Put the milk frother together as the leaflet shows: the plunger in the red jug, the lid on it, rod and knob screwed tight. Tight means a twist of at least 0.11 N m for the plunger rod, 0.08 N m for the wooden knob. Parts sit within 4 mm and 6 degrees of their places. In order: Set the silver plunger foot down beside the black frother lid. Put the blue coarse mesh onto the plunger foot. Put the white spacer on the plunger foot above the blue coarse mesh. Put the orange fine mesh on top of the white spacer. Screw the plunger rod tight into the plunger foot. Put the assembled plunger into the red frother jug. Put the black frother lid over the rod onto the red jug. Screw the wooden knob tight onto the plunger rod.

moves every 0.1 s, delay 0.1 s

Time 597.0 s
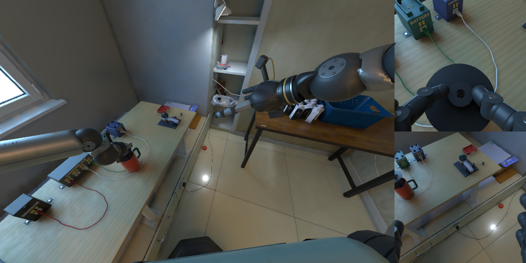C545 R531560341450562560577500564126t500425645i523574647m500574647r477574647e635537278 L403638354468570564589500545023t500522645i523420644m500481646r477420644e366554273

L500504499
L500504499
L500504498
hold
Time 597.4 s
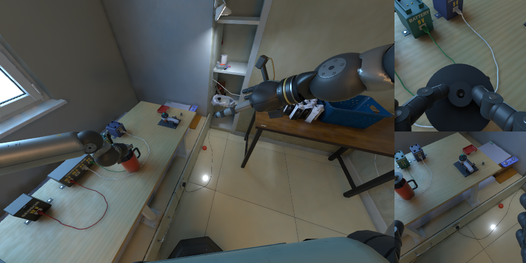C545 R531560341450562560577500564126t500425645i523574647m500574647r477574647e635537278 L403640354468570564589500545023t500522645i523420644m500481646r477420644e366555273

L500500499
hold
hold
L500508499
L500517499
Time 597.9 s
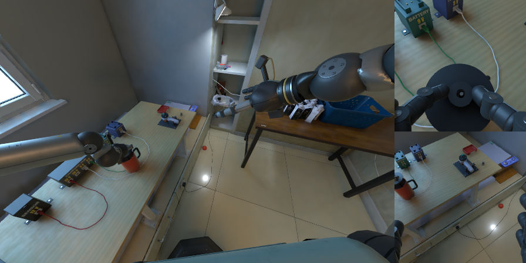C545 R531560341450562560577500564126t500425645i523574647m500574647r477574647e635537278 L402641354468570564589500545023t500522645i523420644m500481646r477420644e366555273

L500517499
L500512499
L500508497500500500500
L501505496
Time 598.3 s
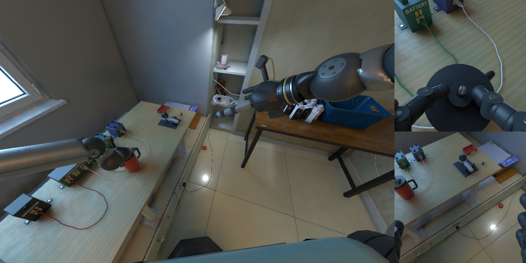C545 R531560341450562560577500564126t500425645i523574647m500574647r477574647e635537278 L402647354468570564589500546023t500522645i523420644m500481646r477420644e367558273

L501504498
L501505499
L500504499t500494498i500501500m500511496
Lt500495499m500509497
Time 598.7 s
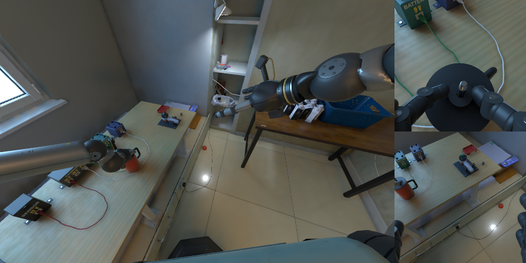C545 R531560341450562560577500564126t500425645i523574647m500574647r477574647e635537278 L403650354468570563589500546023t500522645i523420644m500481646r477420644e367559274

Lt500494498i500501500m500511496r500501501
Lt500492498m500513496
Lt500494498m500510496
Lt500498499m500503499r500500499
Lt500501500m500499500
Lr500499499
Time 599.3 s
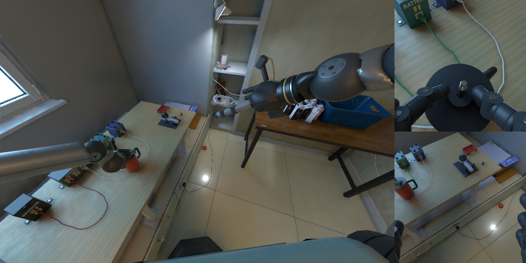C545 R531560341450562560577500564126t500425645i523574647m500574647r477574647e635537278 L403650354468570564589500546023t500522644i523421644m500481646r477421645e367559274

L500498499500501500500t500501500m500499500
L500487499t500502500m500499500e500491500
L499474499500498499500t500504500m500497500
L498468499502489491500t500508500i500492496m500493500r500492497
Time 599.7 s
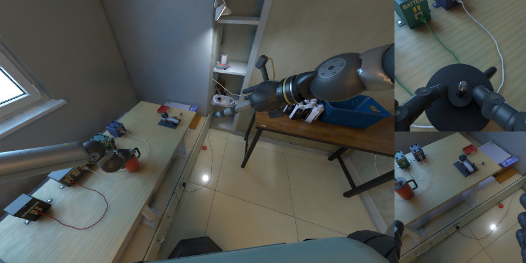C545 R531560341450562560577500564126t500425645i523574647m500574647r477574647e635537278 L403648354468570564589500545026t500523644i523421644m500479646r477420644e366557273

L495471499505480482500i500487493m500493500r500485492
L492479499507474476500i500486492m500494500r500484490
L490486500507470472500i500487491m500497500
L490489500507467472500i500489492r500492493
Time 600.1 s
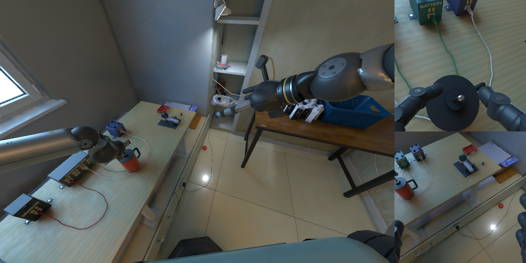C545 R531560341450562560577500564126t500425645i523574647m500574647r477574647e635537278 L400637354469574560572477565040t500530644i523410638m500472646r477407637e364554271

L491489500507466472500i500492494r500494495
L492490500507466473500
L491490500506466474500i500498498e499494497
L490489500505465475500
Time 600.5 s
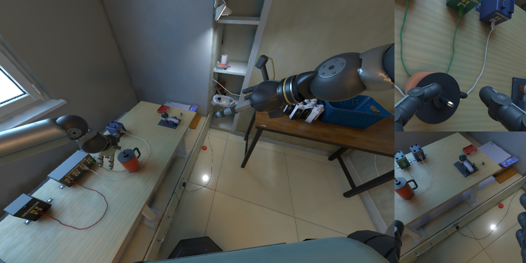C545 R531560341450562560577500564126t500425645i523574647m500574647r477574647e635537278 L397633354473580553517449585042t500531644i523398630m500471646r477398630e363554267

L491489500505464476500
L491489499505463476500i500498498
L491490499505464478500
L491490500504463479500i500497497
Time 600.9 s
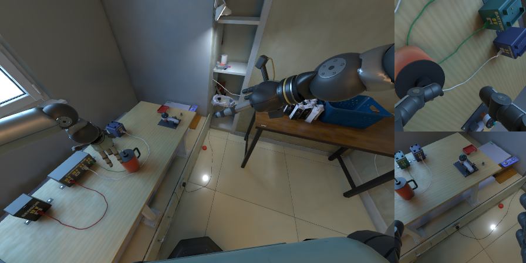C545 R531560341450562560577500564126t500425645i523574647m500574647r477574647e635537278 L393629354477586546452449572042t500531644i523400631m500471646r477398629e362552266

Re499500501 L491489500503462479500e502495504
L492489500503462480500e503488505
L492489500503462481500e503483504
L491489500502461482500e504481505
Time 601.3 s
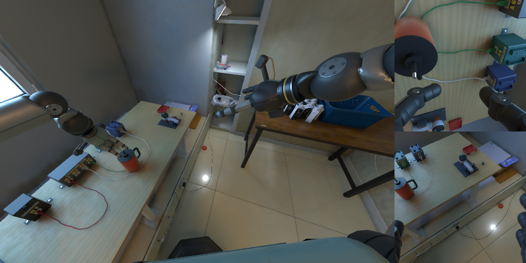C545 R531560341450562560577500564126t500425645i523574647m500574647r477574647e635536278 L389624354481591538409469528042t500531644i523400631m500471646r477398629e363550267

L491490499502460482500e505479505
L491490499502459483500e505482505
L491489500501460484500e506485507
L491489500500459485500e507485508
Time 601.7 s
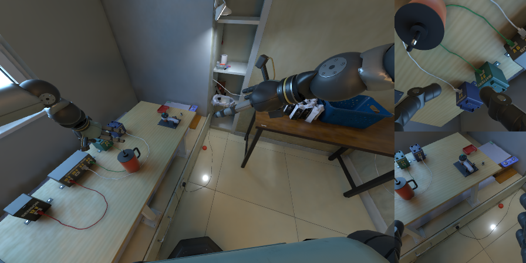C545 R531560341450562560577500564126t500425645i523574647m500574647r477574647e635536278 L385620354485594530405495469042t500531644i523400631m500471646r477398630e364541268

L491490500500459486500e507485507
L491490500500459487500e509482509
L491489499499459488500e509485509
L491489499499457489500e510487511
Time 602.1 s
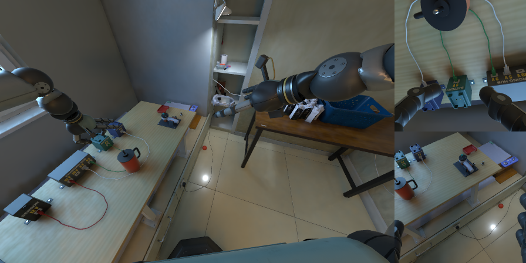C545 R531560341450562560577500564126t500425645i523574647m500574647r477574647e635537278 L381616355489597522441511420042t500531644i523400631m500471646r477398630e367534270

L492490499498458490500e509492511
L492489500498458491500e511489512
L491490500497457491500e512490513
L491489500497458492500e513490514
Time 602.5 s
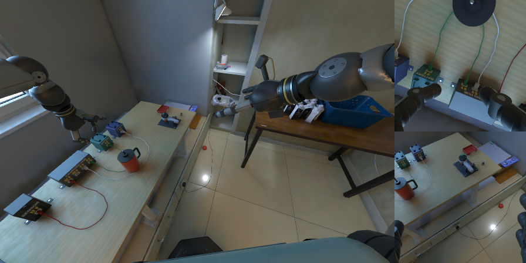C545 R531560341450562560577500564126t500425645i523574647m500574647r477574647e635537278 L377612355493599513503513401042t500531644i523400631m500471646r477398630e371530274

L492491499496459494500e513493514
L493491499496463495500e513495515
L494492499497469496500e512494513
L494493500497473497500e512495512
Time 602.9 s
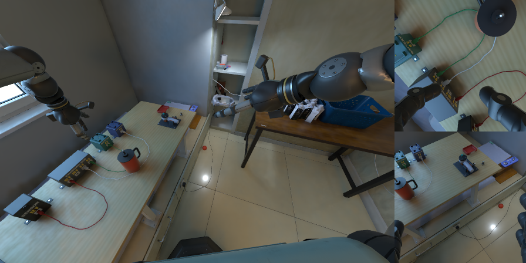C545 R531560341450562560577500564126t500425645i523574647m500574647r477574647e635537278 L373608355498600504561505421042t500531644i523400631m500471646r477398630e375526279

L495494500498478498500
L498497499498488500500
L500499498499496500500
hold
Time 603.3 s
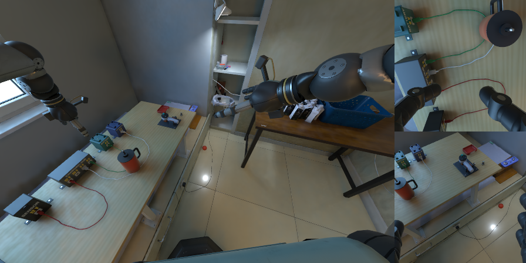C545 R531561341450562560577500564126t500425645i523574647m500574647r477574647e635537278 L371607355500600500583500444042t500531644i523400631m500471646r477398630e379525282

hold
hold
hold
B499500500
B495501499
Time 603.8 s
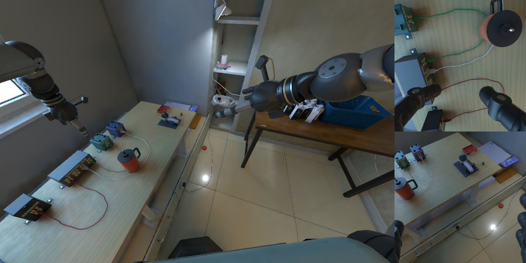C545 R531561341450562560577500564126t500425645i523574647m500574647r477574647e635537278 L371607355500600500583500444042t500531644i523400631m500471646r477398630e379525282

B490504497
B483506496
B477507494
B472509493
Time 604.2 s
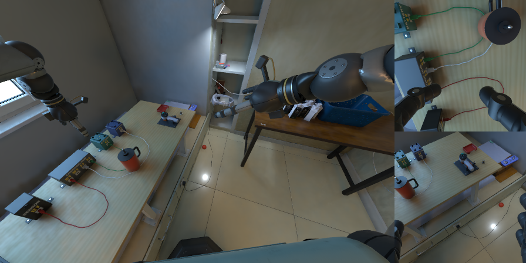C546 R531561340450562560577500564126t500425645i523574647m500574647r477574647e635536276 L371607354500600500583500444042t500531644i523400631m500471646r477398630e378525280

B467511492
B462513491
B458514489
L500499499 B453515488
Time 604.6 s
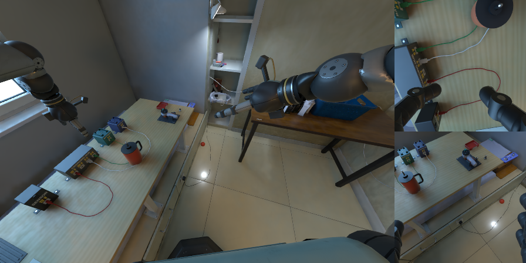C545 R531560341450562560577500564126t500425645i523574647m500574647r477574647e635537277 L371606355500600500583500444042t500531644i523400631m500471646r477398630e378525281

B449516487
B445518486
B442520485
B439521485
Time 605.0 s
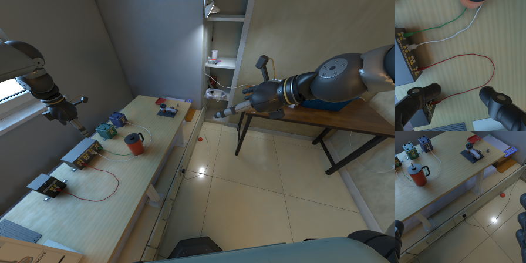C546 R531561341450562560577500564126t500425645i523574647m500574647r477574647e635537277 L371606355500600500583500444042t500531644i523400631m500471646r477398630e378525281

B437521484
B434521483
B432522483
B432523483
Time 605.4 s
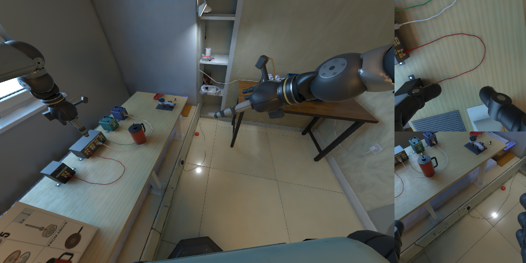C546 R531561341450562560577500564126t500425645i523574647m500574647r477574647e635537277 L371607355500600500583500444042t500531644i523400631m500471646r477398630e379525281

B430524482
B431523483
B430523483
B432523483
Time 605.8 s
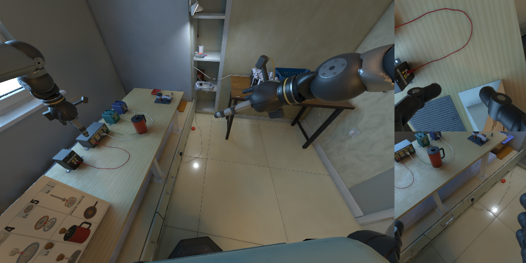C545 R531561341450562560577500564126t500425645i523574647m500574647r477574647e635537278 L371606355500600500583500444042t500531644i523400631m500471646r477398630e379525282

B434523483
B435522483
B437521484
B439520485
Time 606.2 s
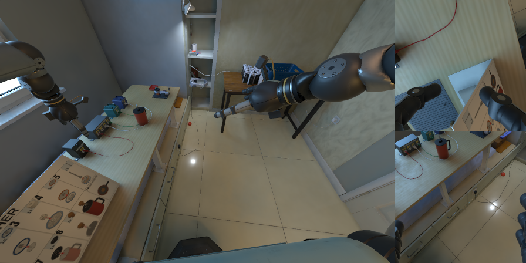C545 R531560341450562560577500564126t500425645i523574647m500574647r477574647e635537279 L371606355500600500583500444042t500531644i523400631m500471646r477398630e379525283

B442519485
B446518486
B449517487
B455515489
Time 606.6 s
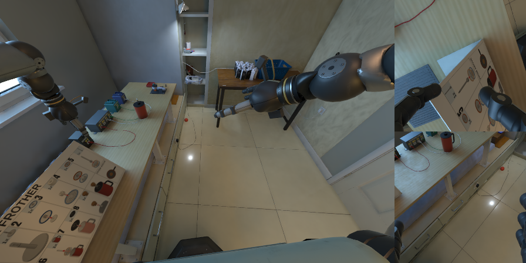C545 R531561341450562560577500564126t500425645i523574647m500574647r477574647e635537278 L371606355500600500583500444042t500531644i523400631m500471646r477398630e379525283

B458513490
B463512491
B468511491
B474509493
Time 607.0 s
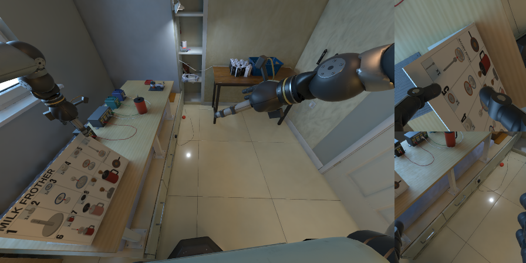C545 R531561341450562560577500564126t500425645i523574647m500574647r477574647e635537279 L371607356500600500583500444042t500531644i523400631m500471646r477398630e379525283

B479506495
B484505496
B490503497
hold
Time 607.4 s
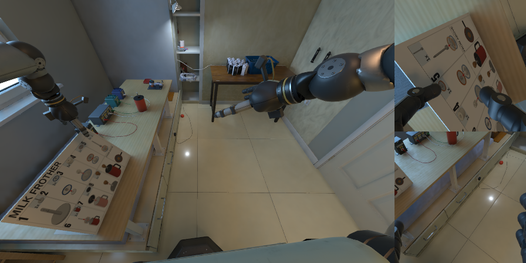C545 R531560341450562560577500564126t500425645i523574647m500574647r477574647e635537279 L371607356500600500583500444042t500531644i523400631m500471646r477398630e379525283

B496506501
B492516502
B485528503
B479539505
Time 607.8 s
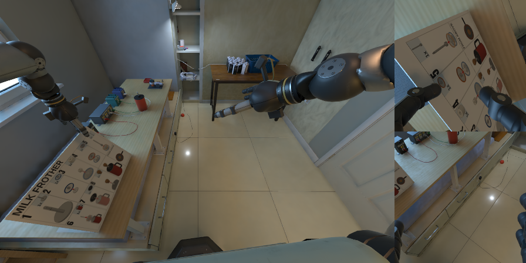C546 R531561341450562560577501564126t500425645i523574647m500574647r477574647e633537277 L371606355499600499583500444042t500531644i523400631m500471646r477398630e377525281

B474547506
B471552506
B471553506
B473551506
